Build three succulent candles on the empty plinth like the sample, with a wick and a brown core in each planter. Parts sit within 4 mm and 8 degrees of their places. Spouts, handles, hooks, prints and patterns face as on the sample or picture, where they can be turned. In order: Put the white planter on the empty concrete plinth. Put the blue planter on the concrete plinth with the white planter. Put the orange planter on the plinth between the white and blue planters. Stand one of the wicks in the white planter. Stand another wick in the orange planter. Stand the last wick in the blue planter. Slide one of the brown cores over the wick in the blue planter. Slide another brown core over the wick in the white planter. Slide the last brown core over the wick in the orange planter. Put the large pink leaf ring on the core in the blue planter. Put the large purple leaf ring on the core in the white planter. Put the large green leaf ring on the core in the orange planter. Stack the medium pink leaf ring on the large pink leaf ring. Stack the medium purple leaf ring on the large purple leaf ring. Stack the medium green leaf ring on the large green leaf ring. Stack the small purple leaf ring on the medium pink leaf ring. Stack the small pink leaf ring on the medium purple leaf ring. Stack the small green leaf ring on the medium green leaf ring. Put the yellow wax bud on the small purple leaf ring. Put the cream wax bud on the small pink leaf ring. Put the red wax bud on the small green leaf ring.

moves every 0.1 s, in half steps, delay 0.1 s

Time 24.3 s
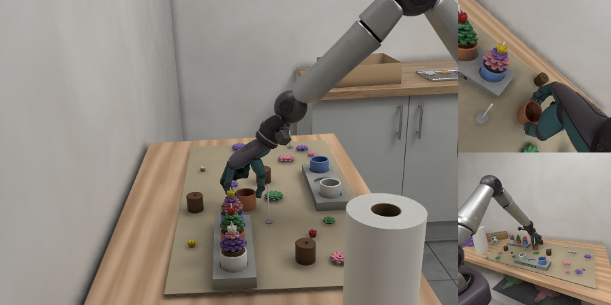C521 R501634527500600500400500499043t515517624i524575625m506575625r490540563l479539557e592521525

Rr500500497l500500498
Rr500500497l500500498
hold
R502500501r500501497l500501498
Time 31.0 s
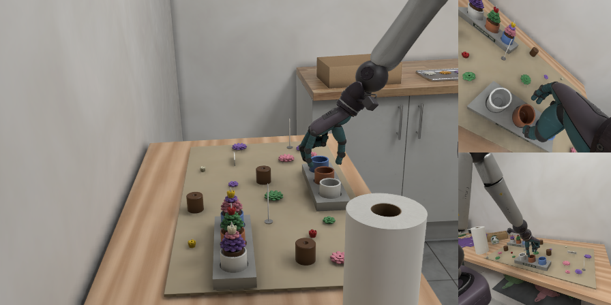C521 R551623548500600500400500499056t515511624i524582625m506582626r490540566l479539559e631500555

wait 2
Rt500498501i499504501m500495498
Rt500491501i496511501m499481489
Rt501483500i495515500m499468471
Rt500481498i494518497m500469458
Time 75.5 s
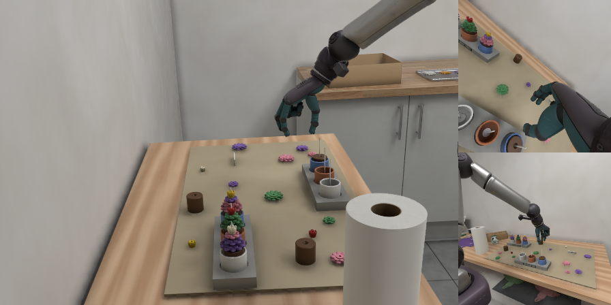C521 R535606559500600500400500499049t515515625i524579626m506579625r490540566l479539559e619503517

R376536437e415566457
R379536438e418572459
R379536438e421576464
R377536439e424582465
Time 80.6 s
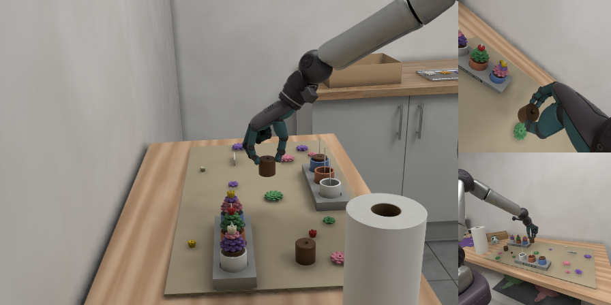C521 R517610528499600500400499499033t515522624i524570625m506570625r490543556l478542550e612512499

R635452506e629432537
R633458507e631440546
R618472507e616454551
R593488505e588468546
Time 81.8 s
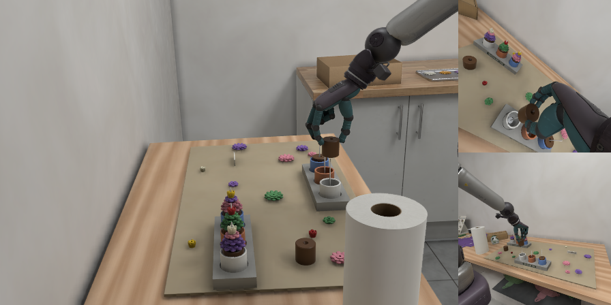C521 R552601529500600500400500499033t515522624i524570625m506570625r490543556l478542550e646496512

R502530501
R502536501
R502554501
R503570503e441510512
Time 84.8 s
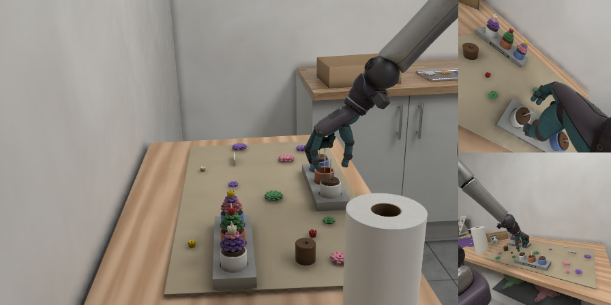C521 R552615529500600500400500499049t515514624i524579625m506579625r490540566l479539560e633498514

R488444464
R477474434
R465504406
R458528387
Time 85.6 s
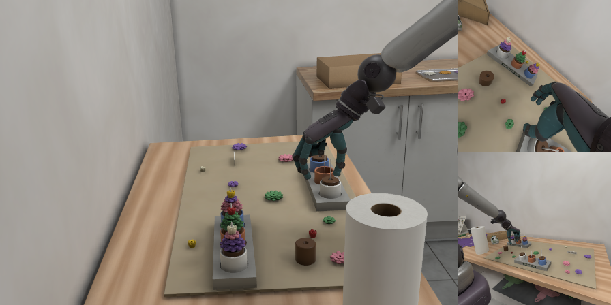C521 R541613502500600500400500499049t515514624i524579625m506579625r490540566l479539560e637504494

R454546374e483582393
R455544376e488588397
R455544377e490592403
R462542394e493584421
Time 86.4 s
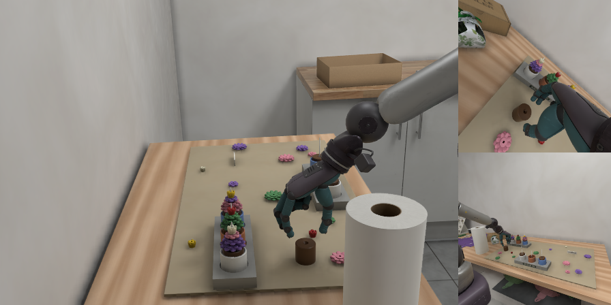C521 R529626468500600500400500499049t515514624i524579625m506579625r490540566l479539560e632529466

Re498508494
hold
hold
hold
R501510504
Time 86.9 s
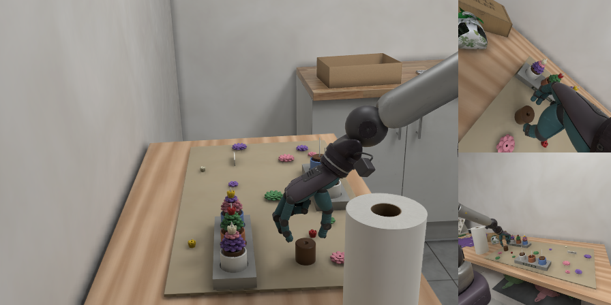C521 R528627467500600500400500499049t515514624i524579625m506579625r490540566l479539560e632530464

R501520504t500505500i500495500m500495500
R501528504
R502526501t500505500i500495500m500495500
R502518501t500504500i500495500m500495500
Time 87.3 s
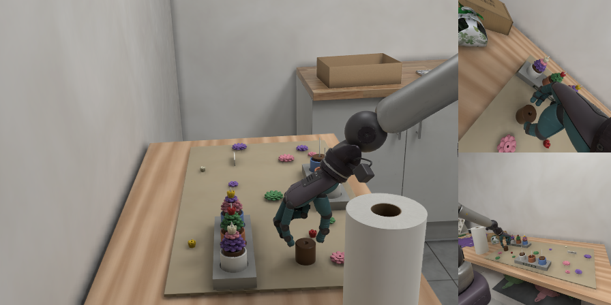C521 R528631467500600500400500499041t515518624i524574625m506575625r490540566l479539560e630531465

Rt500504500i500495500m500495500
Rt500504500i500495500m500495500
Rt500499500i500501500m500495500
Rt500501500i500499500m501500500
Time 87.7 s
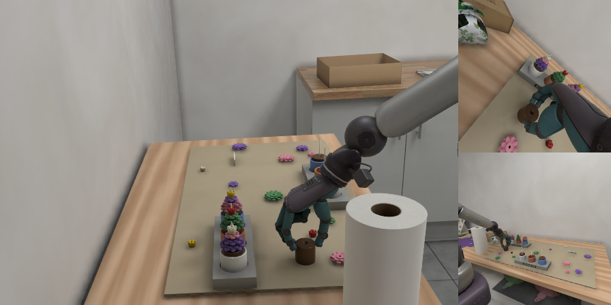C521 R528632467500600500400500499035t515520625i524571626m506570625r490540566l479539560e629531465

Rt500507499i499497499m500499499r500500499l500500499
Rt501513498i499494499m500497499r500500497l500500497
Rt501511498
Rm500496499r500500497l501500497
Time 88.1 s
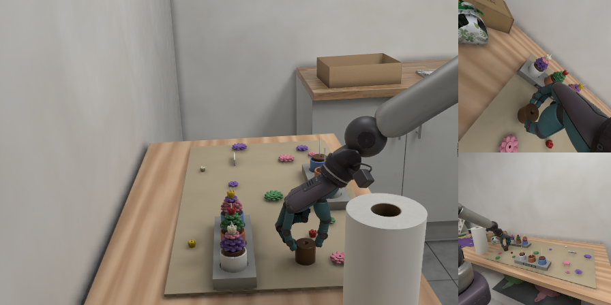C521 R528632467500600500400500499033t515522624i524571625m506570625r490540564l479540558e629531465

Rr500500497l501500498
Ri499494499l501500498
Rr500500497l500500498
hold
Rm500496499r500500497l500500498
R505486509
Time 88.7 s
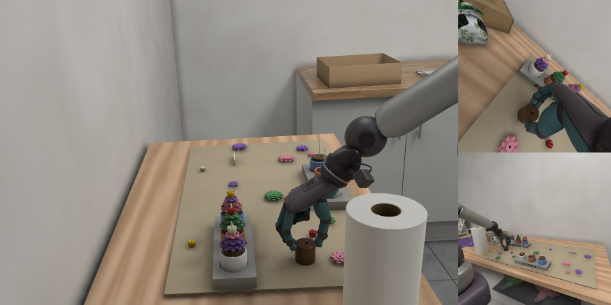C521 R528632467500600500400500499033t515522624i524571625m506570625r491540560l479540554e629531465

R507466519i500494499r499501498l500501498
R514446544
R523434577e516436550
R531430605t501510498r500501499l500501499e514420571
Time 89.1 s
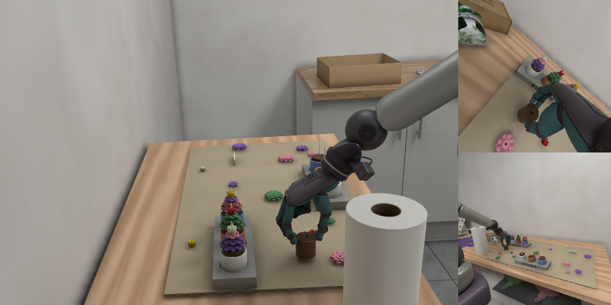C521 R529629470500600500400500499033t515522624i524571626m506569625r490540557l479540552e630528467

R536432621e513416584
R537434627e515418591
R540434628r500502499e520424594
R538434629e524432593
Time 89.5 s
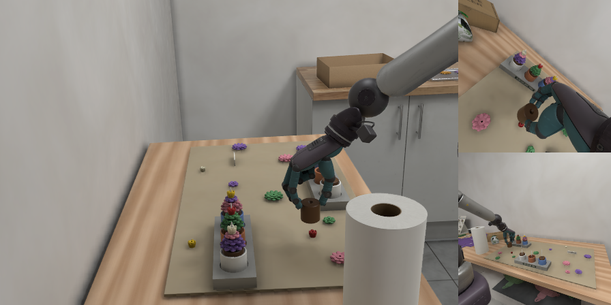C521 R534617487500600500400500499033t515522624i524571626m506569625r490541556l478541551e633514480

R540434628e530440591
R540436628t501510498i499493498m500496498e532448586
R540436630t501512497i499492498m500495498e536454585
R541446632t501513497e532460585
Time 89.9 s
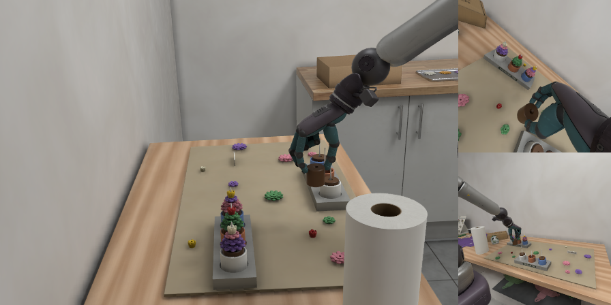C521 R540607508500600500400500499033t515522624i524571626m506569625r490543556l478541551e637503495

R540460636e524466587
R541478638e515474583
R541490638e506480575
R538502620e495488557
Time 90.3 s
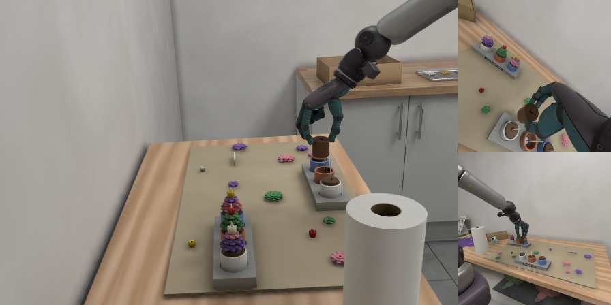C521 R546600529500600500400500499032t515522624i524570625m506569625r490543556l478541551e642497509

R530510593
R519514561
R512510534
R505506517
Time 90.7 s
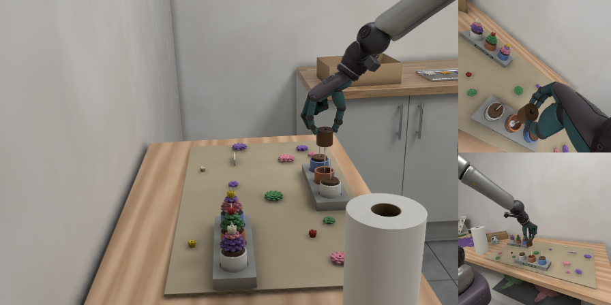C521 R551601546500600500400500499032t515522624i524570625m506569625r490543556l478541551e641496517

hold
R503500503
hold
hold
R503510503t502513498
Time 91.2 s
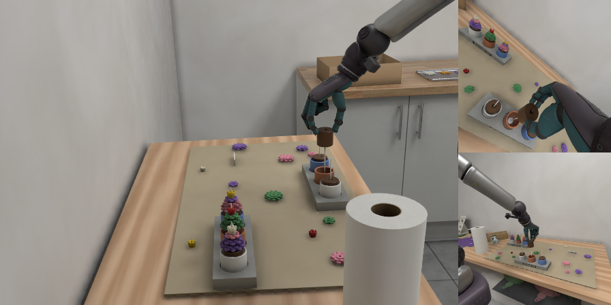C521 R551602548500600500400500499032t515522624i524570625m506569625r490543556l478541551e640496518

R503520503
R503530503
R503536503
R502554501
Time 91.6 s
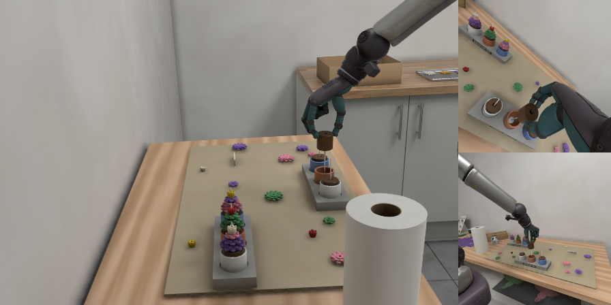C521 R552605548500600500400500499032t515522624i524570625m506569625r490543556l478541551e637496518

R502570499
R502572501
R502562501e439524490
R502548501
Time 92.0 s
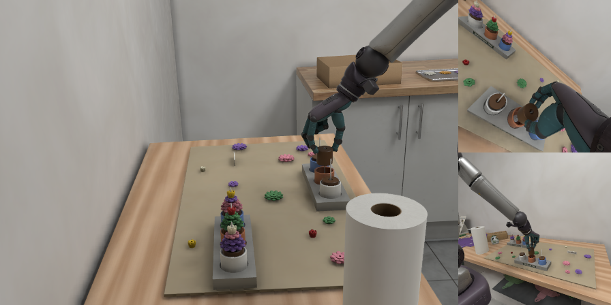C521 R552615548500600500400500499032t515522624i524570625m506569625r490543556l478541551e629499517

R502538501
R502538501
R502542501t502510498i499494499m500497499
R502532501t501503500i500498500m500499500
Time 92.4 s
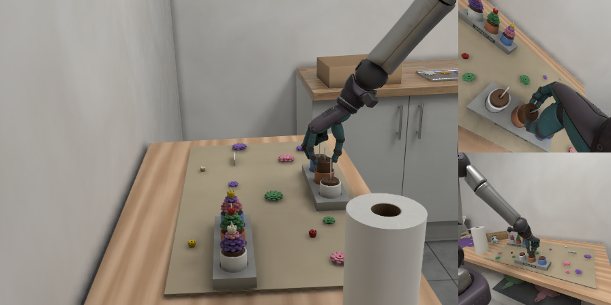C521 R552622548500600500400500499032t515522624i524570625m506569625r490543556l478541551e621502515

R502518501t500499500i500501500m500501500
Rt499497500i500503500m500503500
Rt500495500i500505500m500505500
Rt500495500i500506500m500507500r500498504l500499501
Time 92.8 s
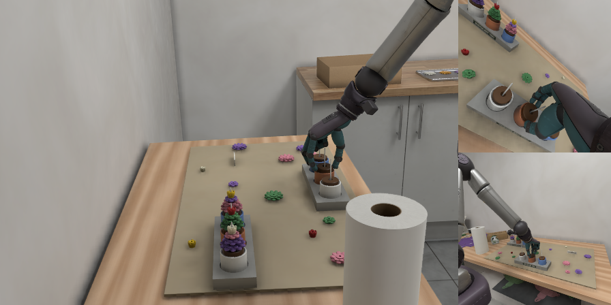C521 R552626548500600500400500499037t515519625i525573625m506571625r490543556l478541551e617504514

Rt500497500i499504500r500499504l500498505
Rr500498507l500499504
Rl500499503
Rr500500504l501500502
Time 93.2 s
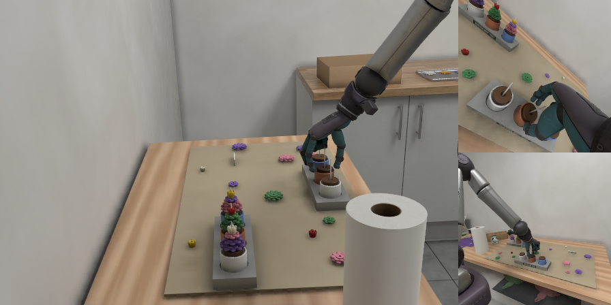C521 R552626548500600500400500499046t515516625i524578626m506577625r490541562l478540555e617504514

Rr500500502
Rr500500502l500500502
Rl500500502
Rr500500502
Rr500500501
R502482501t500497500i500504500m500504501l500500501
R502454501
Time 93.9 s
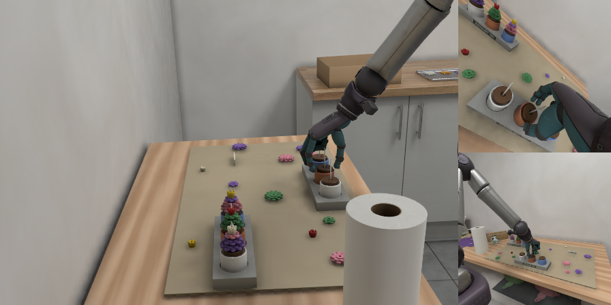C521 R552626548500600500400500499047t515515625i524578626m506577625r490540566l478540559e617504514

R502420501
R501394504m500501500
R497396518
R487416541e543486507
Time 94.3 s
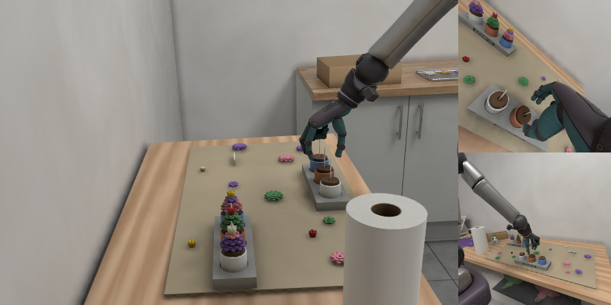C521 R552616548500600500400500499053t515513625i524581626m506581626r490540566l478540559e627499517

R476448571
R465472599
R460492617
R456508626
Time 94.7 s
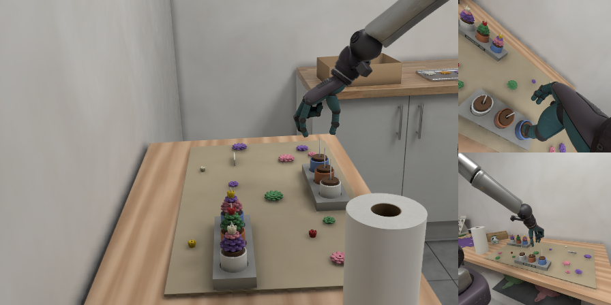C521 R548605557500600500400500499053t515513625i524581626m506581626r490540566l478540559e630498519

R459530621e384552537
R463558614
R466582603
R469596596
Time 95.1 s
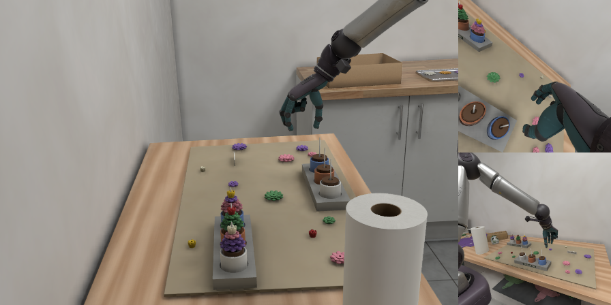C521 R541609577500600500400500499053t515513625i524581626m506581626r490540566l478540559e612506524

R471598591
R473598589e412584572
R475588575
R481570557
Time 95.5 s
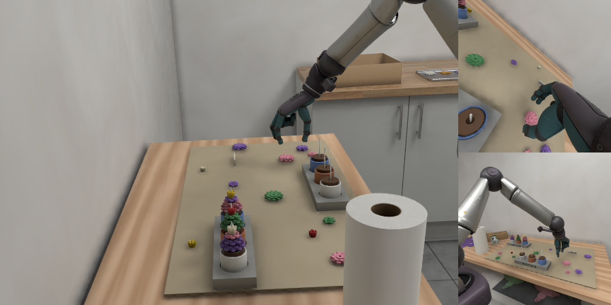C521 R536624592500600500400500499053t515513625i524581626m506581626r490540566l478540559e595518535

R487546537
R496526522
R499512511
hold
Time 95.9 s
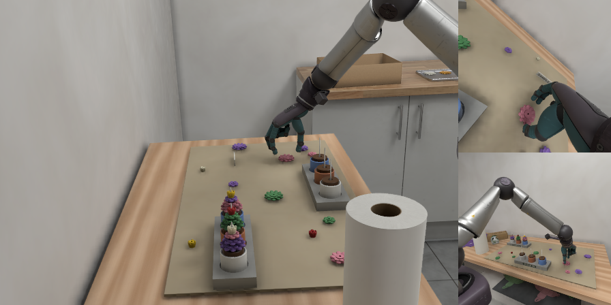C521 R533634600500600500400500499053t515513625i524581626m506581626r490540566l478540559e588526542

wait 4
R501498498
hold
hold
hold
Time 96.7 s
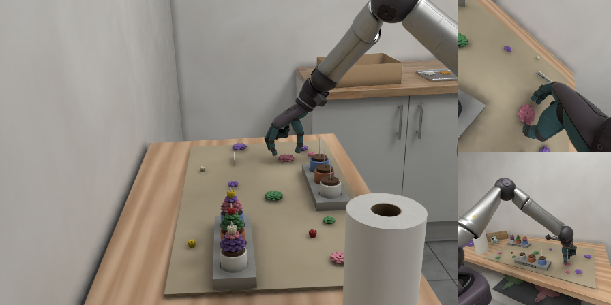C521 R533635600500600500400500499053t515513625i524581626m506581626r490540566l478540559e588527543

hold
R502510499
R502520499t500505500i500495500m500494500
R502526499
R502524499t500505500i500495500m500494500
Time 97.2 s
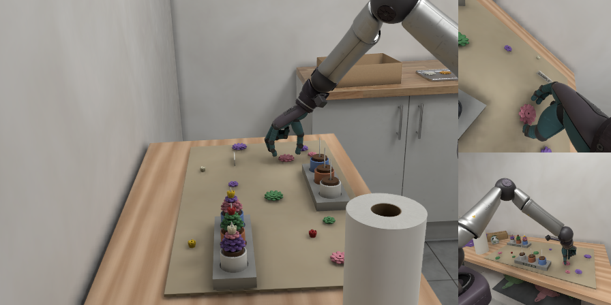C521 R532636600500600500400500499052t515513625i524580626m506580626r490540566l478540559e588527543

R502516499t500504500i500495500m500494500
Rt500504500i500495500m500494500
Rt500499500i500495500m500499500
Rt500504499i500499500m500498499
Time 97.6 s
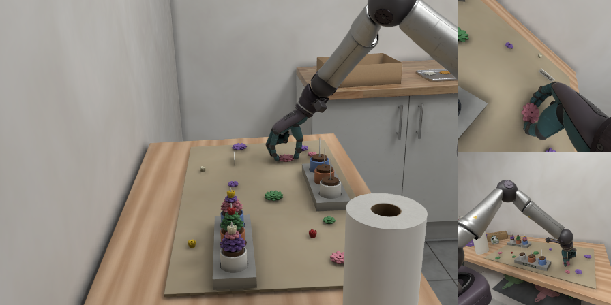C521 R532639600500600500400500499042t515517625i524574626m506574626r490540566l478540559e587529544

Rt500509498i500498499m500496498r500500498l501500499
Rt501514498i499496499m500494498r500500497l501500497
hold
Ri499495499r500500497
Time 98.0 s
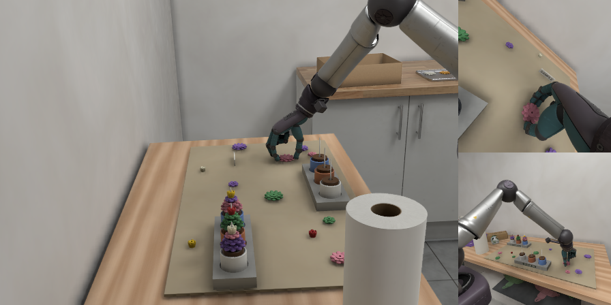C521 R532639600500600500400500499041t515518624i524573625m506573625r490541564l479540558e587529544

Rr500500497l500500498
Rl500500498
Rr500500497l501501498
Rt500512498l501501498
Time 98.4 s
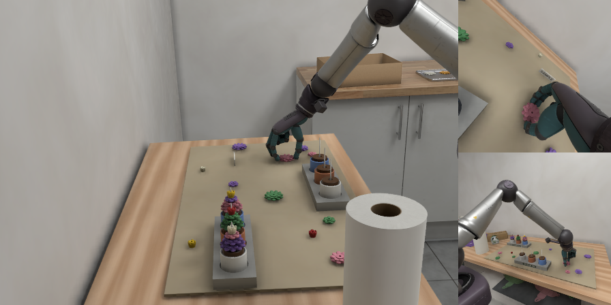C521 R532639600500600500400500499040t516518624i523573625m506573625r490540560l479540555e587529544

R503488497r500501497l500501498
R508466492
R516440477500496500500r499501498l500500498
R529418455500492500500e543440455
R538406435500490500500e561428442
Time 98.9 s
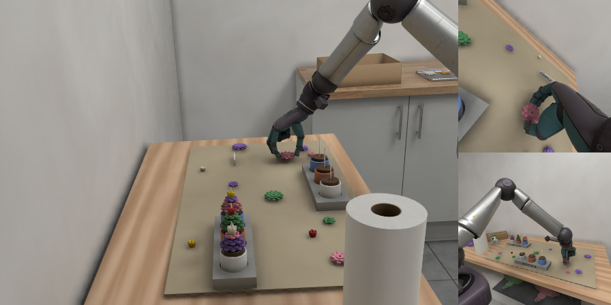C521 R533635599500600500400500498040t515518624i523573625m506573625r490541558l479541552e589526542

R545400423500488500500r500501499l500501499e574422438
R548400418498488499500
R552400417498488499500
R552412413499486498500
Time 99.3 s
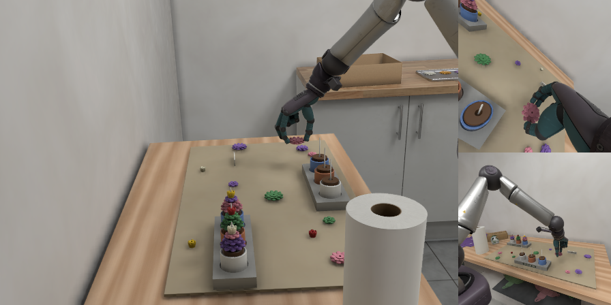C521 R540619588500600500400500492040t515518624i523573625m506573625r490542556l478542551e600513533

R555432408500486500500
R551458415500486500500
R541486432500488500500
R529504455
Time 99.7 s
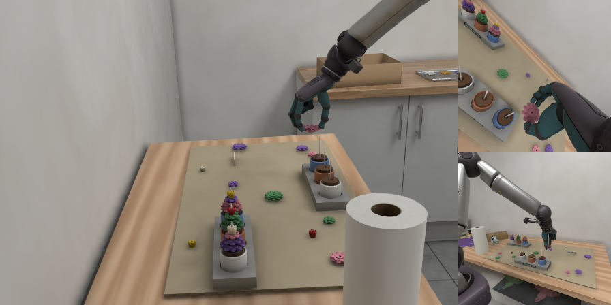C521 R548607573500600500401500485040t515518624i523573625m506573625r490542556l478542551e617502526

R518508474
R509506487498498499500
hold
hold
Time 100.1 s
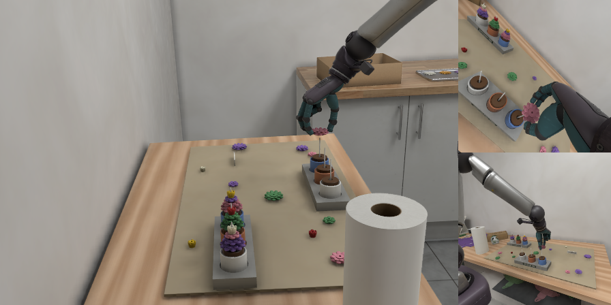C521 R551608567500600500402500482040t515518624i523573625m506573625r490542556l478542551e622500525

hold
hold
hold
R504508501e492506494
R504518501
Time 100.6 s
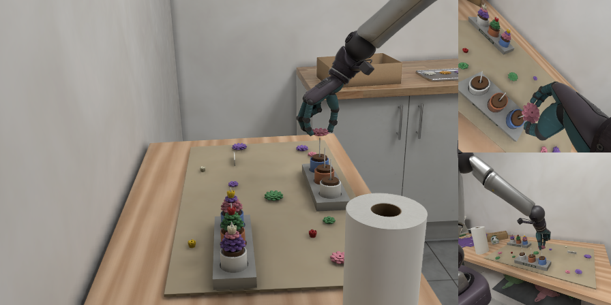C521 R551608567501600499402500481040t515518624i523573625m506573625r490542556l478542551e622500525

R504524501
R502528501
R502542501
R502556499
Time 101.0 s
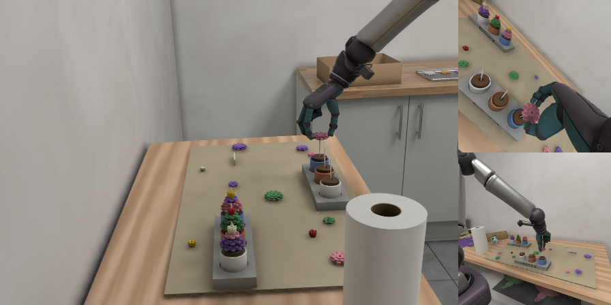C521 R552612567501600499402500481040t515518624i523573625m506573625r490542556l478542551e619502525

R502562499
R502556499501500502500t501509499i500496500m500495499r500501500
R502538501t500503500i500499500m500498500
Rt500499500i500501500m500501500r500499500
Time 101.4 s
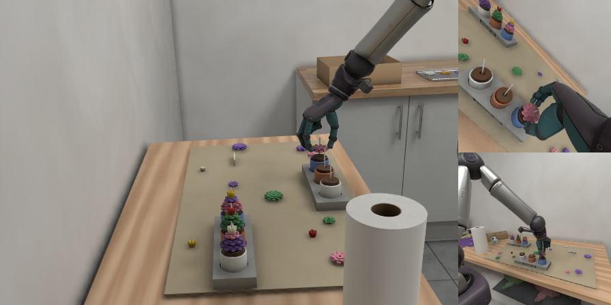C521 R551621567500600499402500481040t515518624i524573625m506573625r490542556l478542551e612505526

Rt500497500i500503500m500503500r500499500
Rt500495500i500505500m500505500
Rt500495500i500506500m500507500r500499504l500499504
Rt500498500m500505500l500499503
